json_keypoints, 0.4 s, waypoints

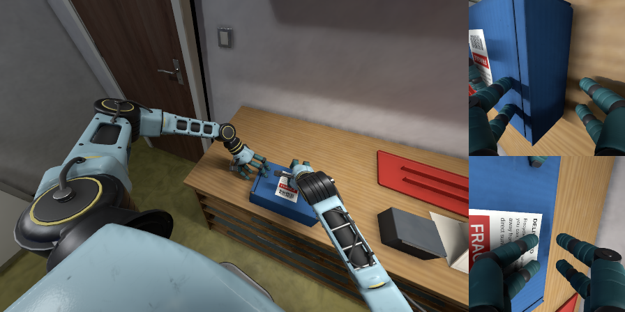R 532 40 922, 67 24 -71, 67 23 71, 20, tips 18 -17 130, 19 19 131, -19 19 131, -19 -16 131. L 478 174 878, 11 -64 -76, -13 75 -65, 77, tips 19 46 131, 19 -47 131, -19 -47 131, -19 45 132. Base. Camera 118 45 1418, 54 36 -76, 56 -83 0
{"right": {"points": [451.8, 10.7, 1006.2, 518.5, 35.2, 907.5, 544.9, 44.3, 935.6], "thumb": [18.5, -17.2, 130.3], "index": [18.6, 18.6, 131.0], "middle": [-18.6, 19.2, 131.3], "ring": [-18.6, -16.4, 130.5]}, "left": {"points": [465.4, 250.9, 968.8, 472.2, 210.1, 846.2, 484.7, 137.7, 909.1], "thumb": [18.6, 45.6, 131.4], "index": [18.6, -47.3, 130.8], "middle": [-18.6, -47.4, 130.8], "ring": [-18.6, 45.2, 131.6]}, "base": [0.0, 0.0, 0.000]}

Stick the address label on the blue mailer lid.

{"right": {"points": [389.4, 1.9, 1003.7, 454.9, 26.0, 903.7, 483.5, 35.8, 933.9], "thumb": [18.5, -19.4, 130.9], "index": [18.6, 18.8, 130.8], "middle": [-18.6, 19.4, 130.6], "ring": [-18.6, -20.3, 131.5]}, "left": {"points": [465.2, 250.0, 967.9, 471.8, 208.9, 845.8, 484.0, 137.8, 907.1], "thumb": [18.6, 45.8, 131.4], "index": [18.6, -44.8, 131.4], "middle": [-18.6, -44.5, 131.5], "ring": [-18.6, 45.6, 131.5]}, "base": [0.1, 0.0, 0.000]}
